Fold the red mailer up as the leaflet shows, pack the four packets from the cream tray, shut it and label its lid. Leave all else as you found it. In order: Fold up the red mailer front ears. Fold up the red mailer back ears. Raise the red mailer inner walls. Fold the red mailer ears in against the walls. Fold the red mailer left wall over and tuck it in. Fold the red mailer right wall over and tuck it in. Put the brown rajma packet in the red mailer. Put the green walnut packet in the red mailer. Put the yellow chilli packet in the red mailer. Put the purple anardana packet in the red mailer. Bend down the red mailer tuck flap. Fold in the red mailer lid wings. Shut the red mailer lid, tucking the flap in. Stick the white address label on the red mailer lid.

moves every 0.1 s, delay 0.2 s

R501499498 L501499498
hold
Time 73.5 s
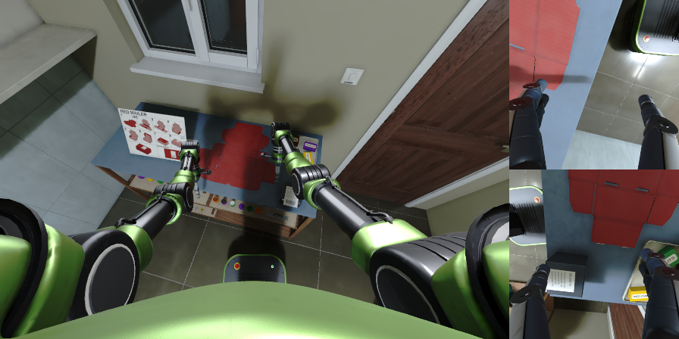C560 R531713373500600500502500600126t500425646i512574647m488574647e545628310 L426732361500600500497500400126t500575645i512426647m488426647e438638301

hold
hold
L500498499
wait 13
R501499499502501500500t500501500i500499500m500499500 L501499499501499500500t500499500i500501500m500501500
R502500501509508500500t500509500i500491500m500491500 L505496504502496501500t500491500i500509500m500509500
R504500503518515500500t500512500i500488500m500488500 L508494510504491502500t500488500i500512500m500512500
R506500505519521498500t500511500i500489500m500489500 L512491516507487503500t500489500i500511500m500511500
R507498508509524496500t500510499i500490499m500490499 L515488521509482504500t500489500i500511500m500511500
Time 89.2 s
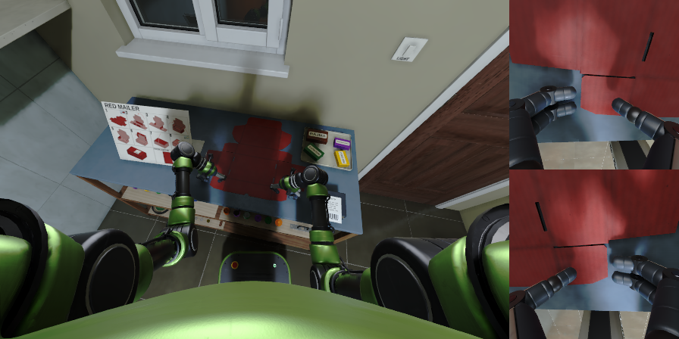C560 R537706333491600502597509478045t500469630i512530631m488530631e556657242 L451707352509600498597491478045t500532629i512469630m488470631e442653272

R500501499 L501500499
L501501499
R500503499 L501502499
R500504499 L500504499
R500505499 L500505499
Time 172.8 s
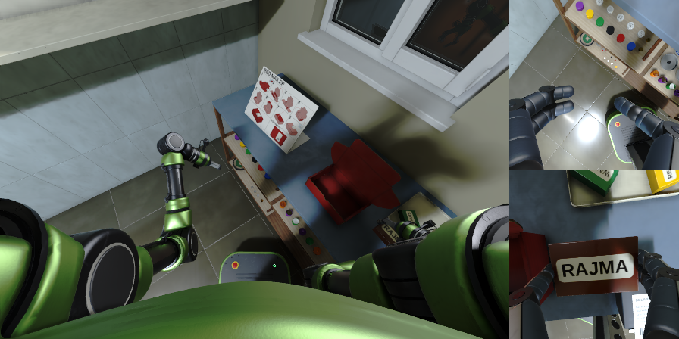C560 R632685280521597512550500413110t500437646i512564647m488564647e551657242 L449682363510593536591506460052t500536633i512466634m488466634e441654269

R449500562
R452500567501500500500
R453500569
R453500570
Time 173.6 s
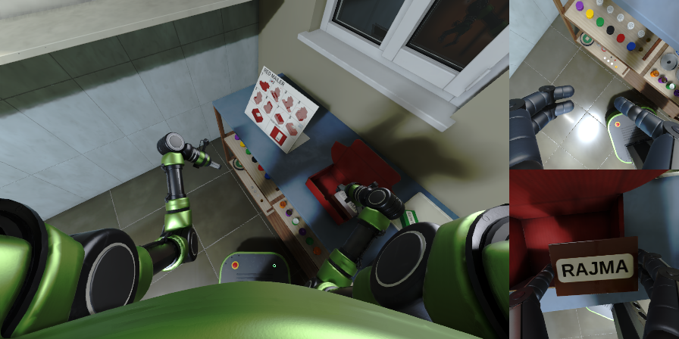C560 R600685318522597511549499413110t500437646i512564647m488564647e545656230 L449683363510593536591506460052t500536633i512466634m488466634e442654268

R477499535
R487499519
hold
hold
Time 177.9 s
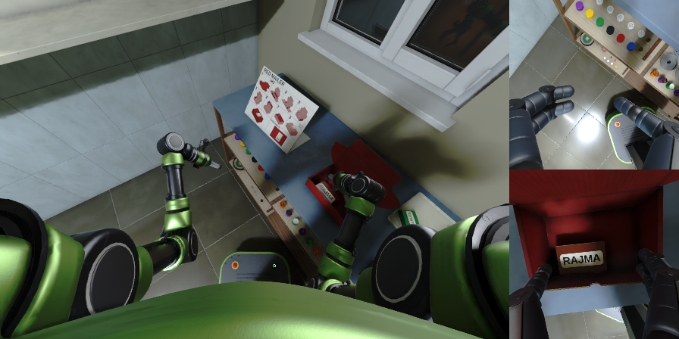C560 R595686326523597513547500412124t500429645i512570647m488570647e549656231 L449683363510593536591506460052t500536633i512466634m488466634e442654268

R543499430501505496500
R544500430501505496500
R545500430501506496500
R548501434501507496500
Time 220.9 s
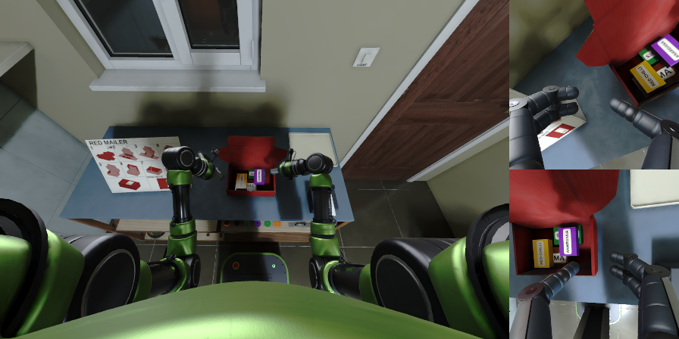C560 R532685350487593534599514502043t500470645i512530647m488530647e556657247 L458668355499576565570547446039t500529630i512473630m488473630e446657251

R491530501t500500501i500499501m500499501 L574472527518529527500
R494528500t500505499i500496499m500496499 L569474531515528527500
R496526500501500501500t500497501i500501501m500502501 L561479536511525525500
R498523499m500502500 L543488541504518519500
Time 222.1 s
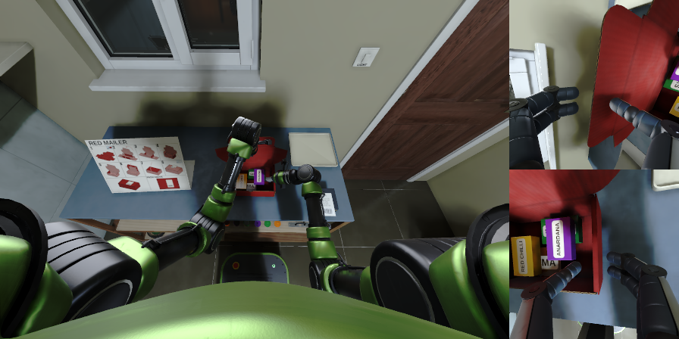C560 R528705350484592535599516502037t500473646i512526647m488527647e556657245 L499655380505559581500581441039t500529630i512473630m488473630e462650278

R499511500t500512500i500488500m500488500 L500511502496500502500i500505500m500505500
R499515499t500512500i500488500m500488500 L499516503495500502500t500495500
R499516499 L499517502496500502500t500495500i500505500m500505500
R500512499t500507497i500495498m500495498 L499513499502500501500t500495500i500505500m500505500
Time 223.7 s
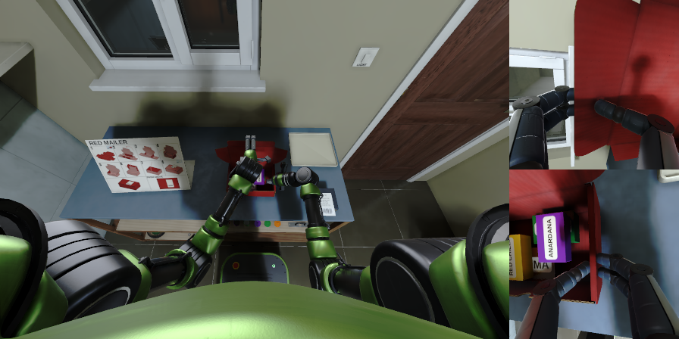C560 R528711351484592535599516502005t500488644i512511645m488511645e556657246 L499662379503513599499599487008t500508622i512484631m488483631e451656255

L500504499514501500500
hold
hold
Rt500513494m500491496
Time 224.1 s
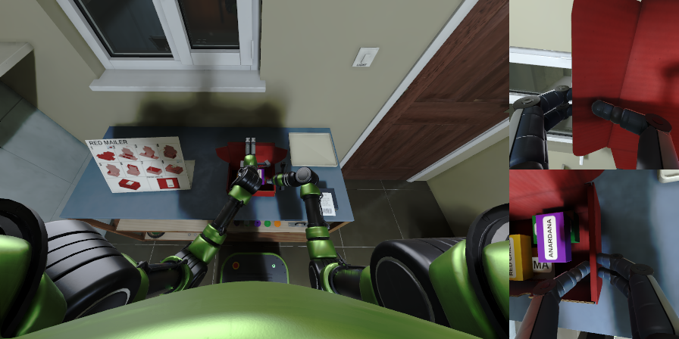C560 R528711351484592535599516502005t500489644i512511645m488511645e556657246 L499663379503493600500600507006t500506621i512484632m488483631e449657250

hold
hold
L500511505502499500500
L500521510
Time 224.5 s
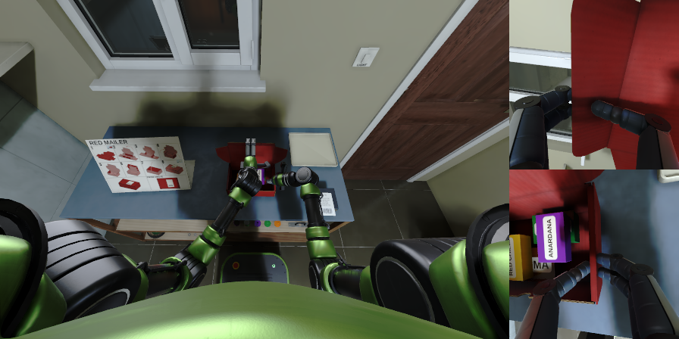C560 R528711351484592535599516502005t500489644i512511645m488511645e556657246 L499663379504489599500599511005t500506620i512484632m488483631e448657250

L501531513502499500500
L500537512502500500500t500499504i500513493m500513493
L500540511503500500500
Rt500514493i500490496m500490496 L500538510504500500500t500498502i500511495m500511496
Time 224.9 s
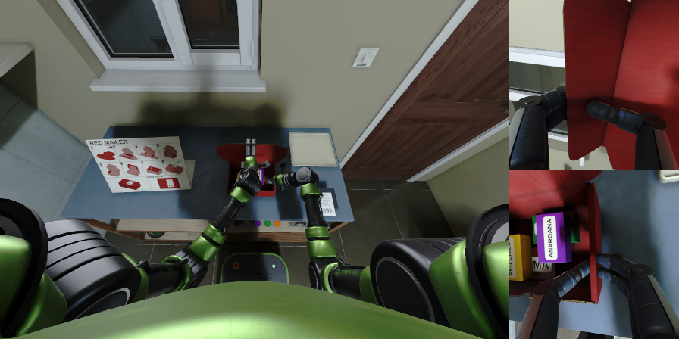C560 R528711351484592535599516502005t500489644i512511645m488511645e556657246 L499666381503487599500599513000t500501618i512486631m488486630e449657252

L500528507t500495498
Lt500494496
Ri500489496 Lt500493494
Rm500489496 Lt500492493i500512493
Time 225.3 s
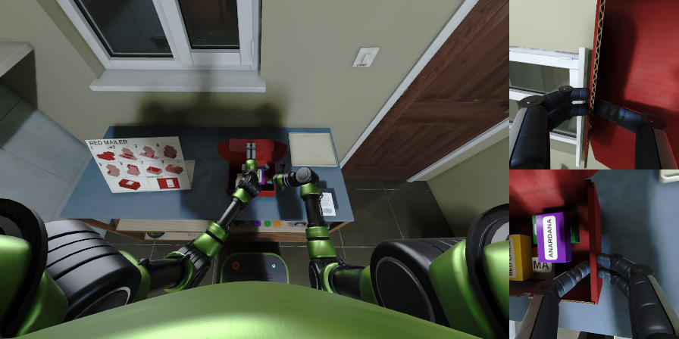C560 R528711351484592535599516502005t500489644i512511645m488511645e556657246 L499677385504482598501598517000t500504624i512488631m488488631e451657255

Rt500515494
Lt500492492
R500500500 L500500500500500500500
hold
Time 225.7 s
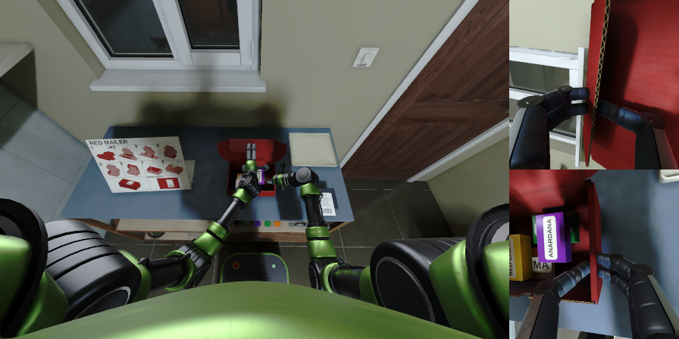C560 R528711351484592535599516502005t500489644i512511645m488511645e556657246 L499678385504481598501598519000t500504625i512487632m488487631e452656255

hold
L500502499t500492492i500511495m500511495
hold
Rt500514493 Lm500510496
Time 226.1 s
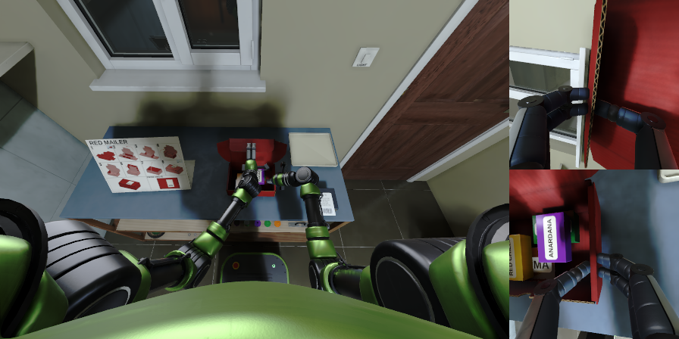C560 R528711351484592535599516502005t500489644i512511645m488511645e556657246 L499677385504481598501598519000t500503623i512487631m488487631e452656255

R500501499499500500500t500507497i500495498m500495498 L500505498499499500500t500496497i500505498m500505498
R500501499497499500500t500499500i500501500m500501500 L500508498498497500500t500501500i500500501m500501500
R500502499498499500500t500498500i500502500m500502500 L500509498t500502500i500498500m500499500
R500502498500500500500t500497500i500503500m500503500 L500507499498499500500t500503500i500498499m500498499
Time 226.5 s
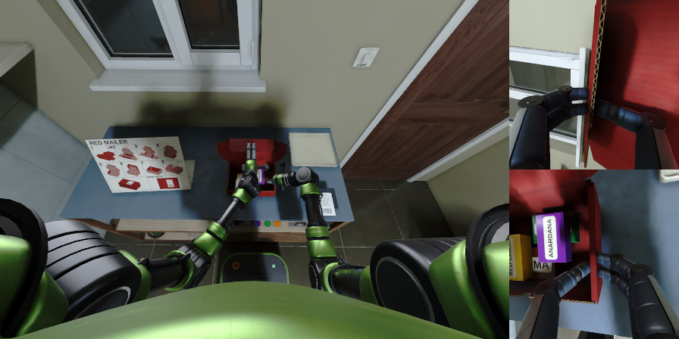C560 R528711351484593534599516502006t500488644i512511645m488511645e556657246 L499677385504481598501598519000t500503624i512487632m488487631e451657255

R500492498502500500500t500497500i500504500m500504500 L500498492499501500500t500504500i500498499m500497499
R500477498t500491500i500509500m500509500 L499487481t500511502i500494498m500494498
R506463500504495496500t500491501i500509501m500508501 L499480464t500516504i500490498m500490498
R515457503506489491500t500492501m500507501 L498479450t500514504i500491498m500491498
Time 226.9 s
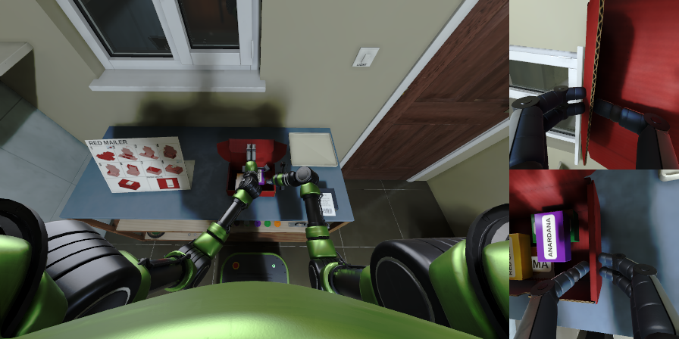C560 R528711351484593533599516502012t500485644i512514645m488514645e556657246 L499679384503482598501598518007t500506624i512482632m488482632e451657254

R524457506510483485500 L485481444494499498500t500509504i500493499m500493499
R530460508512478480500 L465482447485498494500t500505502i500498499m500497500
R533463508514475477500i500501500 L444483457475497489500i500502500m500502500
R535464509514473476500 L430483467468497485500i500504501m500503501
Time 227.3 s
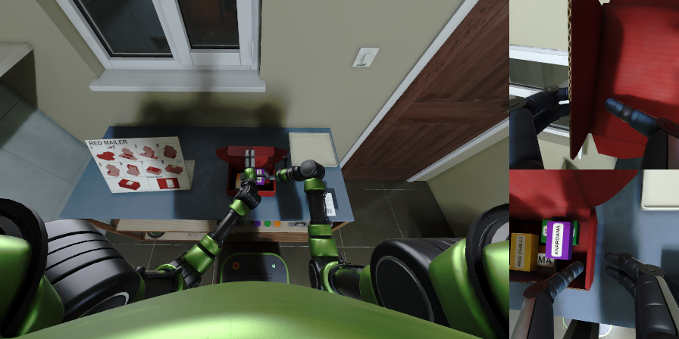C560 R533697352489591539599505515030t500476645i512523646m488523646e556657247 L497672369503486599502599514034t500523629i512472630m488471630e444657244

R534464511515472478500 L423483475464497482500i500504501m500505501
R533464515517472481500 L421483479462497481500
R529466522518471487500 L425485490462501479500m500502500
R523467529520469494500 L432488505464505476500
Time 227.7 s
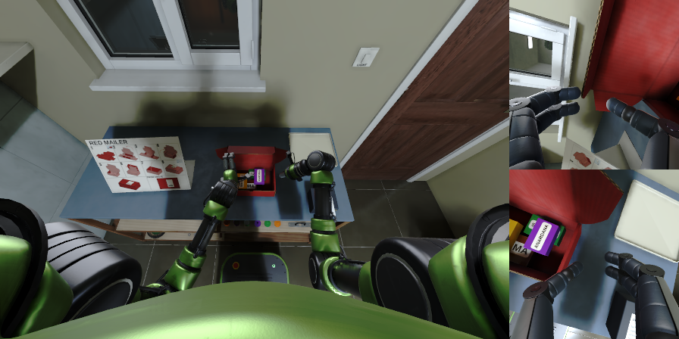C560 R544686356498586552588477542031t500475645i512523646m488523646e556657250 L474669360498520598517597481033t500525629i512475631m488475631e438656231

R517468535520469500500 L444492528470511472500
R513469539521468505500 L456497549476516469500
R506476539520469507500 L469504562482519468500
R498485537518471508500 L480511565486518469500
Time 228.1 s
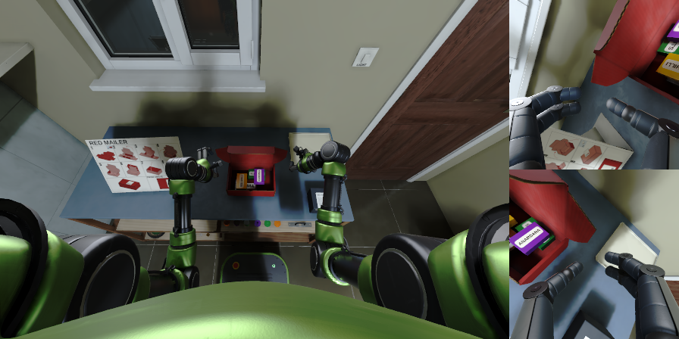C560 R551675365483573566569461561031t500475645i512523646m488523646e558656258 L454667363513554583537575446032t500525629i512476631m488476631e445657243

R489499528514477506500 L495519551490514475500
R481513516 L511526530493509484500
R481517506 L517524512
R487513499 L514516502
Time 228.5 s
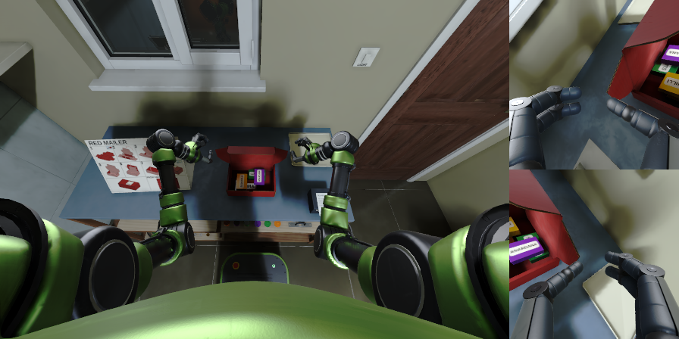C560 R550671376458559569552453571031t500475645i512523646m488523646e562653267 L450672380545557569545552427032t500525629i512476631m488476631e439653271

R494506498
hold
hold
hold
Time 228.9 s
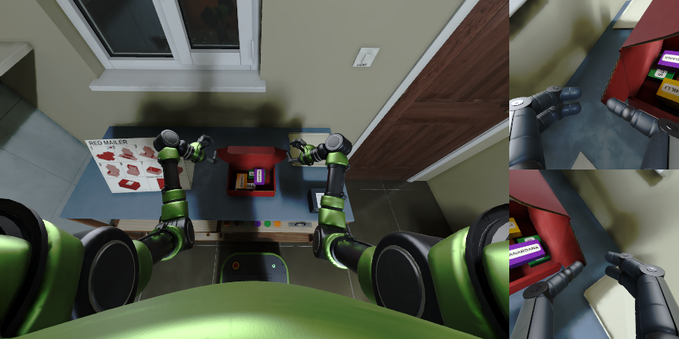C560 R545675377455557569550452572031t500475645i512523646m488523646e561653269 L454677383549556566545548425032t500525629i512476631m488476631e438652276

R499501499 L501500499i500501500m500501500
R494506497501500500500t500504500i500496500m500496500 L507506497t500496500i500505500m500505500
R487513496 L513513496
R482519495502500500500t500505500i500496500m500496500 L518519495501499500500t500496500i500505500m500505500
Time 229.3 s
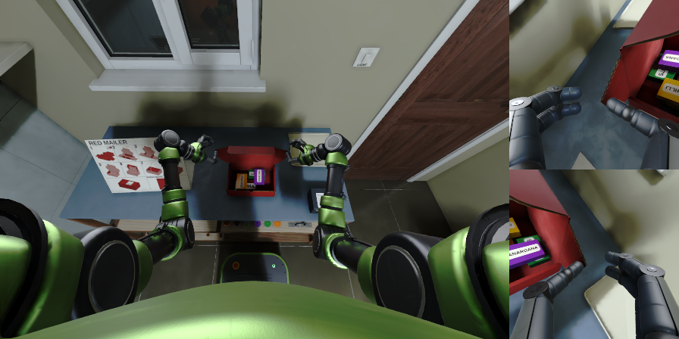C560 R545676377455557569550452572031t500476645i512523646m488523646e561653268 L455678383549557566545548425031t500525629i512477631m488477631e438652275

R481521496t500505500i500496500m500496500 L518521495t500496500i500505500m500505500
R486516496t500505500i500496500m500496500 L514516496t500496500i500505500m500505500
Rt500505500i500496500m500496500 Lt500496500i500505500m500505500
Rt500505500i500495500m500496500 Lt500496501i500505500m500505500
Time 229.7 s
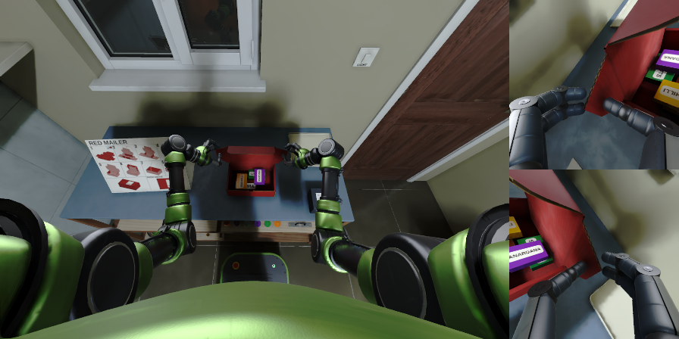C560 R540681376455556570550450571020t500482645i512518646m488518646e560654266 L460684382549556567546549426019t500519629i512483631m488483631e440653273

Rt500505500m500496500 Lt500496501i500505500m500505500
Rt500505500i500495500m500496500 Lt500495500i500505500m500505500
Rt500505500i500495500m500496500 Lt500495500i500505500m500505500
Rt500499500i500495500m500495500 Lt500495500i500505500m500501500
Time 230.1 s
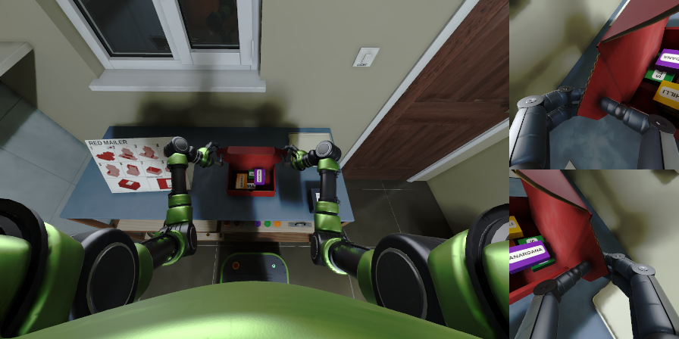C560 R539683376455555570550450571009t500488645i512513646m488514646e559654264 L461685382549556567546549426009t500514630i512489631m488488631e441653272

Rt500501500i500499500m500499500 Lt500497498i500502498m500503498
Rt500510496i500494497m500494497 Lt500492493i500506495m500507495
Rt500519491i500488494m500488494 Lt500487489i500510492m500511492
Rt500523487i500483492m500483492 Lt500486490i500511493m500511493
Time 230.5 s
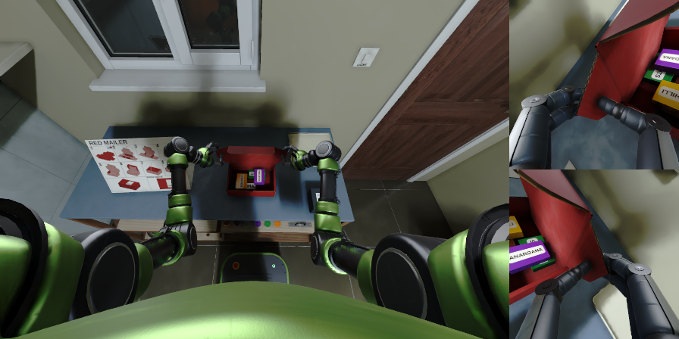C560 R539683376455555570550450571006t500488646i512511647m488512647e559654265 L461685381549556567546549426006t500512630i512490631m488489631e441653272

Rt500520488 Lt500488493
Rt500518490i500483492m500483492 Lt500490495
Rt500517491 Li500510494
R501499499501501500500
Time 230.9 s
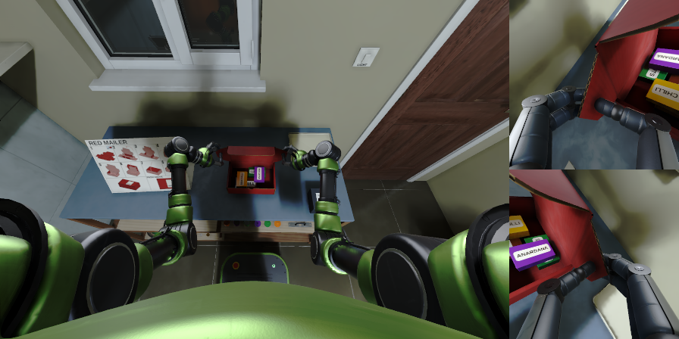C560 R539683376455556570550450571000t500494643i512509646m488510646e559654264 L461685381549556567546549425000t500509627i512492630m488491630e441653272

hold
hold
hold
R498498494493508502500 L501499494494492499500
R496498489486515504500 L502499488487485497500
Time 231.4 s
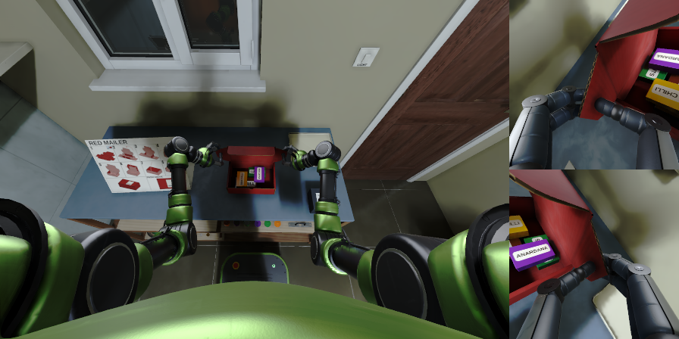C560 R539683376455555570550450571000t500494643i512509646m488510646e559655264 L461685381549556567546549425000t500509627i512492630m488492630e441653272

R493498484480522507500 L504500483481478494500
R491499481477526510500 L507500481478475491500t500490495i500511493m500510494
R488499481477528514500 L510500481477473487500
R485500482478529518500 L513501482478472483500
